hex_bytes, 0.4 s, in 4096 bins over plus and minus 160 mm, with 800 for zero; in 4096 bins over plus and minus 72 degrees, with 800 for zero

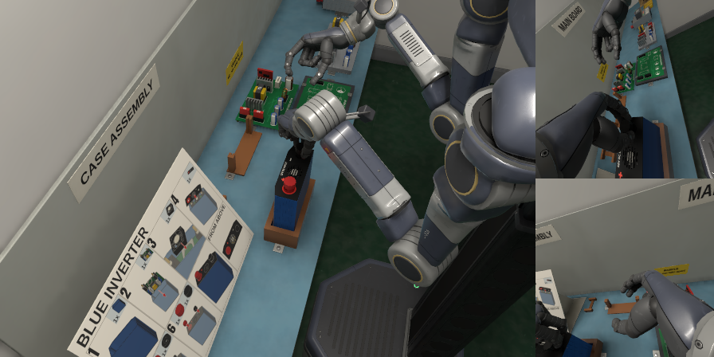R 96 697 862, -40 64 -65, -85 0 52, 50, tips 15 14 124, 24 79 125, 6 80 125, -10 40 66, -21 39 60. L 91 748 673, -1 100 -1, 20 -1 -98, 18, tips 16 -31 124, 24 -63 125, 7 -65 125, -10 -42 57, -22 -41 52. Base. Camera 950, 2 79 62, 100 -2 0

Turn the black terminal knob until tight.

8008008008008008007B28008008008008008008008008008008008008008008007FE7F68038037FDCE4F6D8008008008008008008008008008008008007F97EB7EC800800800
